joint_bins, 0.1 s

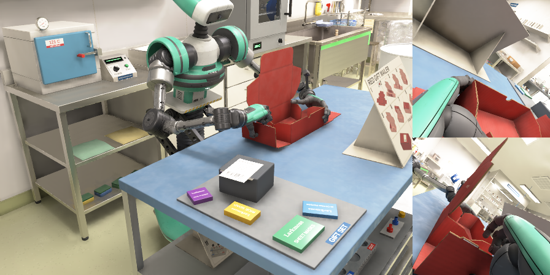R joints 42 37 -9 84 112 -83 -68, 542 -186 923, 10 64 -77, 12 76 64, 44, tips 15 5 116, 15 84 116, 7 43 74, -10 40 66, -22 39 60. L joints 29 46 -28 105 95 -24 37, 570 91 905, 9 -98 -19, -100 -9 1, 96, tips 43 24 114, 21 -119 117, 4 -113 122, -12 -116 117, -28 -107 101. Torso joints 191. Base. Camera 1265 -1240 1424, -64 66 -39, 73 68 -3

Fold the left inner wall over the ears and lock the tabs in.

137 127 122 132 123 128 137 76 128 129 128 128 128 128 128 128 128 128 128 128 128 128 128 128 128 128 128 128 128 128 255 128 128 128 128 128 128 128 128 128 128 128 128 128 128 128 128 128 128 128
